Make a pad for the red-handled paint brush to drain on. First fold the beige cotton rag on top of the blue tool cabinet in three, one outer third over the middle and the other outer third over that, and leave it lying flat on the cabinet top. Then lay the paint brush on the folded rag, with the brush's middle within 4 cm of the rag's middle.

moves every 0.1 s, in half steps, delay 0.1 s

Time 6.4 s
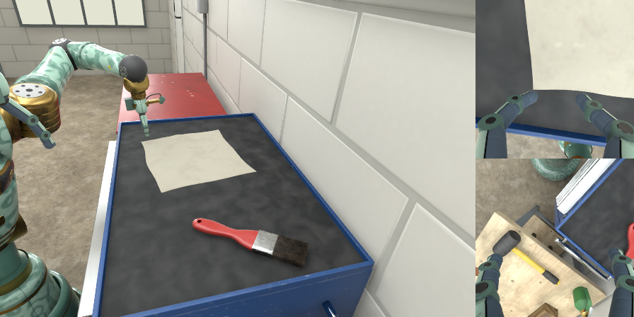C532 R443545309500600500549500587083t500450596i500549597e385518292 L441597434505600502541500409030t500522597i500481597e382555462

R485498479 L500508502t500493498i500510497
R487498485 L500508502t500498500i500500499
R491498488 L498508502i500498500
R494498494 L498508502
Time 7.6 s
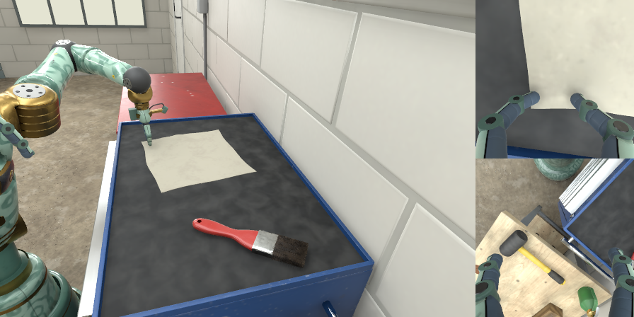C532 R440545305500600500549500587083t500450596i500549597e382518288 L442605435505600502541500409025t500518597i500483596e383555462

L498512500
Li500499501
Lt500497499i500504500
Lt500491498i500512498
Lt500486495i500519493
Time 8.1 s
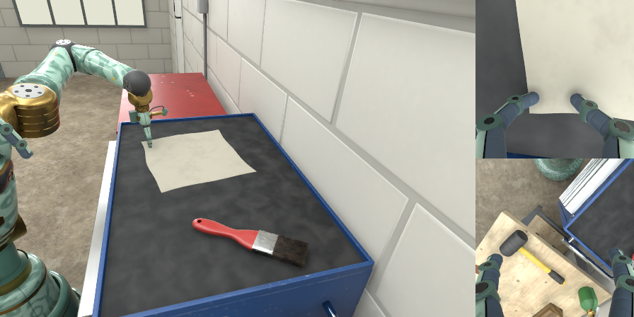C532 R440545305500600500549500587083t500450596i500549597e382518288 L442606435505600502541500409025t500518596i500482595e383555462

Lt500487495i500518493
Lt500494499i500508498
Lt500498501i500503500
R494496500 Lt500500502i500501501
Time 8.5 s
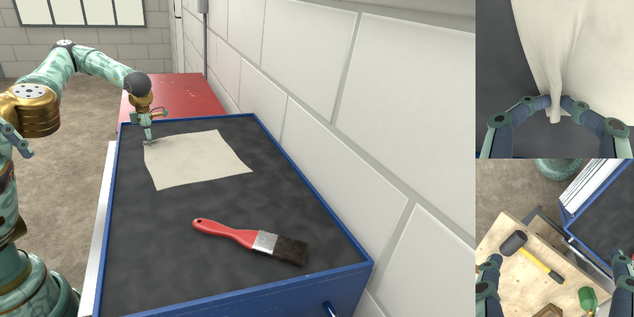C532 R440545305500600500549500587083t500450596i500549597e382518288 L442607435505600502541499409005t500509593i500493593e383556462

Li500499502
R496498500 Lt500501502i500499502
Li500498502
Lt500502502
Lt500498500i500503500
Lt500494498i500510496
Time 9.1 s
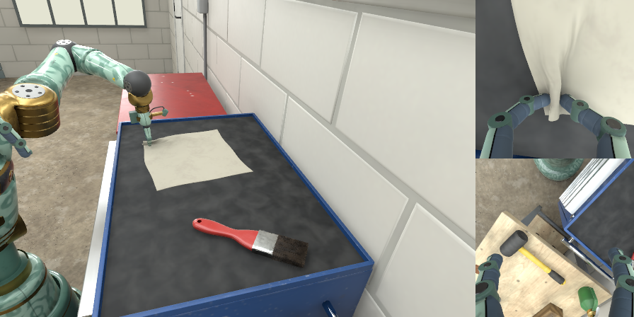C532 R440544305500600500549500587083t500450596i500549597e381518288 L442607435505600502541500409005t500509594i500492594e383556462

Lt500490496i500514493
hold
Li500514494
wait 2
L498496498i500512495
L498488496
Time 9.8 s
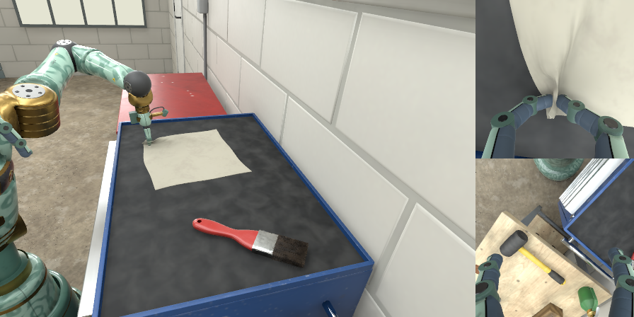C532 R440544305500600500549500587083t500450596i500549597e381518288 L442607435505600502541500409000t500506593i500495593e383556462

L502472492t500492497i500512494e508504502
L505460484t500491496i500513493
L513456473
L518460463t500491496
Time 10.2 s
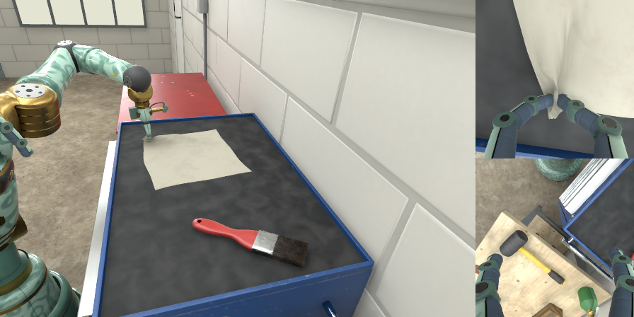C532 R440544305500600500549500587083t500450596i500549597e381518288 L443602433505600502541500409000t500506594i500495594e385556462

L522472453
L521488445
L515504443t500490496i500514493
L509518445
